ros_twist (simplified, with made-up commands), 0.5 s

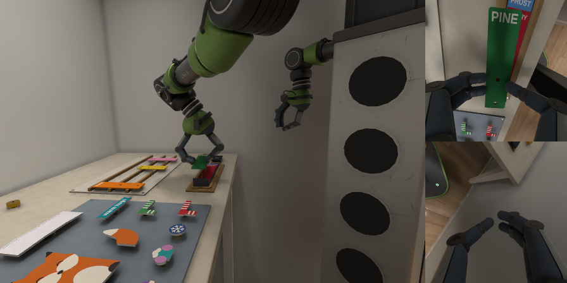R 277 -224 133, 53 0 -85, 85 0 53, 6, tips 0 -13 146, 12 11 147, -12 11 147. L 287 147 51, 0 1 -100, -64 -77 -1, 27, tips 0 22 129, 12 -22 131, -12 -22 131. Base. Camera -231 466 218, 80 -57 -17, -58 -81 -3

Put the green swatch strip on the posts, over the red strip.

right_twist: {linear: {x: -0.001, y: 0.000, z: 0.000}, angular: {x: 0.00, y: 0.00, z: 0.00}}
right_gripper: {position: 0.006}
right_thumb: {thumb_x: 0.000, thumb_y: 0.000, thumb_z: 0.000}
right_index: {index_x: 0.000, index_y: 0.000, index_z: 0.000}
right_middle: {middle_x: 0.000, middle_y: 0.000, middle_z: 0.000}
left_twist: {linear: {x: -0.006, y: -0.004, z: -0.014}, angular: {x: 0.00, y: 0.00, z: -0.06}}
left_gripper: {position: 0.012}
left_thumb: {thumb_x: 0.000, thumb_y: 0.000, thumb_z: 0.000}
left_index: {index_x: 0.000, index_y: 0.000, index_z: 0.000}
left_middle: {middle_x: 0.000, middle_y: 0.000, middle_z: 0.000}
cmd_vel: {linear: {x: 0.000, y: 0.000}, angular: {z: 0.000}}
